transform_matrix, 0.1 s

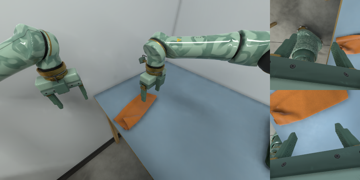R 508 -96 968, 0 -1 -100, 65 -76 0, 90. L 452 224 1002, 0 -1 -100, 46 -89 1, 80. Base. Head -3 43. Camera 183 -4 1298, 73 -4 -68, -5 -100 0
right matrix: 0.759 0.651 -0.001 0.508 0.651 -0.759 -0.007 -0.096 -0.006 0.005 -1.000 0.968; gripper: 0.090
left matrix: 0.885 0.465 -0.001 0.452 0.465 -0.885 -0.007 0.224 -0.004 0.006 -1.000 1.002; gripper: 0.080
base: 0.000 0.000 0.000
head: -0.053 0.750

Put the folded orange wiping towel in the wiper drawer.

right matrix: 0.759 0.651 -0.001 0.509 0.651 -0.759 -0.006 -0.096 -0.005 0.004 -1.000 0.968
left matrix: 0.885 0.465 -0.002 0.453 0.465 -0.885 -0.006 0.223 -0.004 0.005 -1.000 1.002
base: 0.000 0.002 0.060
head: -0.056 0.750
